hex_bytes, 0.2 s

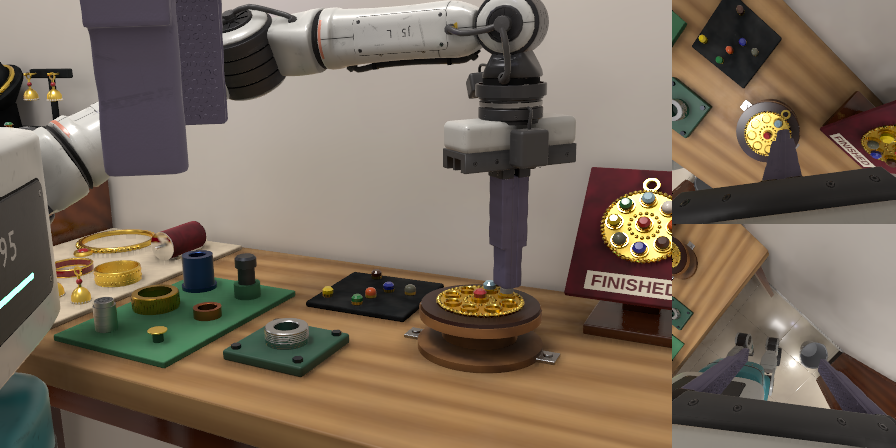R -63 28 301, 0 100 0, 5 0 -100, 128. L 174 253 766, 1 100 0, 94 -1 34, 0. Base. Camera 331, -1 24 97, 100 3 0

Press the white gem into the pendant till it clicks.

8008008008008008000007FD7FC842800800800FFE800800800
